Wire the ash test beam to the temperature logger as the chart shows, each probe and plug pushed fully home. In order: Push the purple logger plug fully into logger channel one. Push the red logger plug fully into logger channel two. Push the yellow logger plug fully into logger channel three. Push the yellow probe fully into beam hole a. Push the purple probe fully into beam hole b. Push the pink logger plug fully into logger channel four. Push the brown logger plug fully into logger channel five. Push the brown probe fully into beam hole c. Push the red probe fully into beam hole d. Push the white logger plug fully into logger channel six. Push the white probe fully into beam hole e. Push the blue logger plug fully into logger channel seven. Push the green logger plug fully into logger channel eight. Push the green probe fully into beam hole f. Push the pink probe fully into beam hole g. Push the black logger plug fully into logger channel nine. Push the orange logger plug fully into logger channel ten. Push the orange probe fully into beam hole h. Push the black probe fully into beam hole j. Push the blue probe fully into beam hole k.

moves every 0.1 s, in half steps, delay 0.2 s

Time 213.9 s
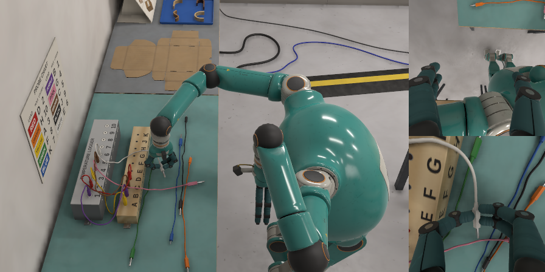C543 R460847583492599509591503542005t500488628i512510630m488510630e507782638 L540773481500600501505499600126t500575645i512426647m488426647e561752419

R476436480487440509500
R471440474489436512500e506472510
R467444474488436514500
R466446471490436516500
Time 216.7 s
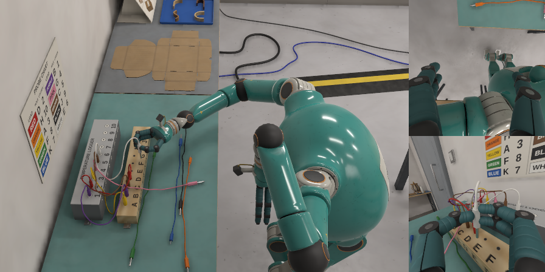C543 R440823580426496433433507574005t500488628i512510630m488510630e540820668 L540773481500600501505499600126t500575645i512426647m488426647e561752419

R467532475510504500500
R473524477506500499500
R481516483
R490510491
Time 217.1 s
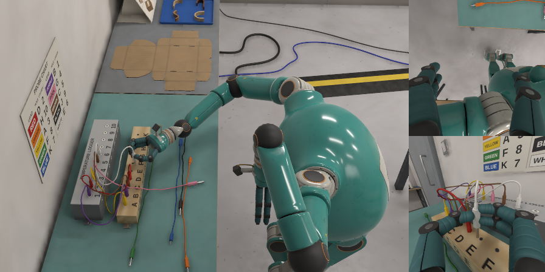C543 R434830576424499435435500576005t500488628i512510630m488510630e533818663 L540773480500600501505499600126t500575645i512426647m488426647e561752419

R496502499502500500500
hold
R500498500
hold
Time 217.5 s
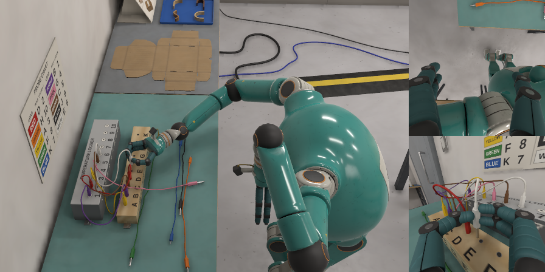C543 R432831575424500435435500576005t500488628i512510630m488510630e533819662 L540773481500600501505499600126t500575645i512426647m488426647e561752419

hold
hold
Re496492501
Re488476505
Rt500517489i500483488m500484490e484464506
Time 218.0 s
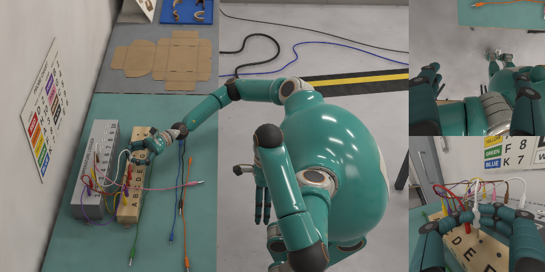C543 R432831575424500435435500576005t500488628i512510630m488510630e532818662 L540773481500600501505499600126t500575645i512426647m488426647e561752419

Re482458506
R500498502e481456504
Re481456502
Re484466498
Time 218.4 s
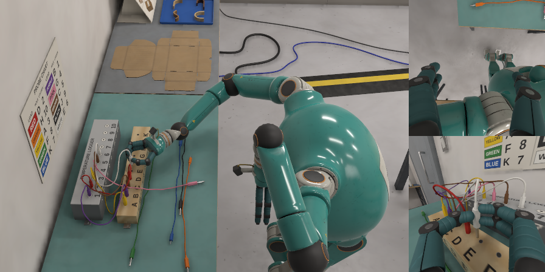C543 R432831575424500435435500576005t500488629i512510630m488510630e528810663 L540773481500600501505499600126t500575645i512426647m488426647e560752419

hold
hold
hold
hold
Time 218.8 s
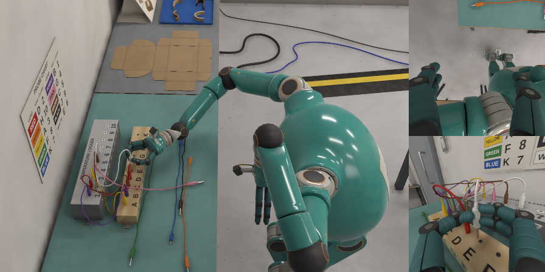C543 R432831575424500435435500576005t500488629i512510630m488510630e526806663 L540773481500600501505499600126t500575645i512426647m488426647e560752419

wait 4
R496504501502500500500
R491510502504500499500
R494512501
R496510501
R498512501
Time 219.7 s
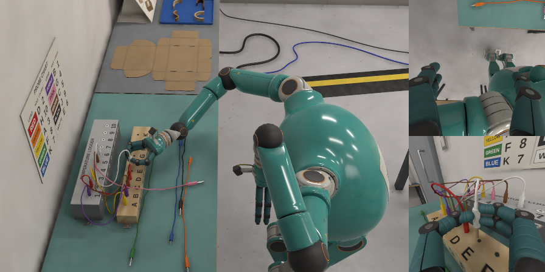C543 R431832575424501435435499576005t500488629i512510630m488510630e526806662 L540773481500600501505499600126t500575645i512426647m488426647e560752419

R500510500
R500514500
R500516500
hold
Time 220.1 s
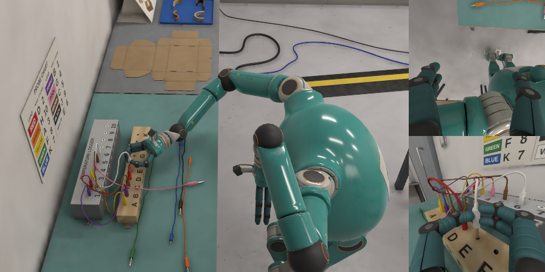C543 R431835575424502435435499576005t500488629i512510630m488510630e526808662 L540773481500600501505499600126t500575645i512426647m488426647e560752419

hold
R500500500
hold
R500502500
R500510500
R500518500
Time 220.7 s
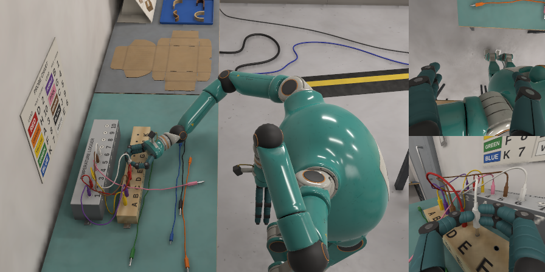C543 R431836575424502435435499576005t500488629i512510630m488510630e526808661 L540773481500600501505499600126t500575645i512426647m488426647e560752419

R500522500
R500524500
R500522500
R502524499
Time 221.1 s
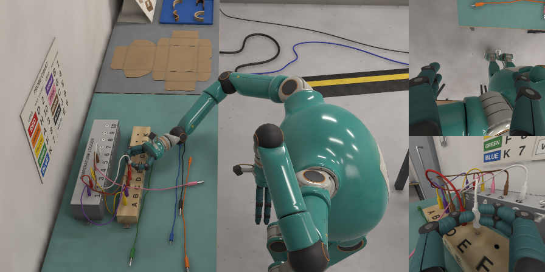C543 R431839575424501435435499576005t500488629i512510630m488510630e526810660 L540773481500600501505499600126t500575645i512426647m488426647e560752419

R500530498
R500532500
R500536500
R500526500
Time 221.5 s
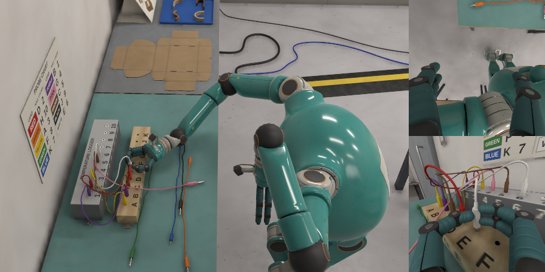C543 R431841575424501435435499576005t500488628i512510630m488510630e526812660 L540773481500600501505499600126t500575645i512426647m488426647e560752419

hold
hold
hold
R500516498t500509496i500491495m500491496
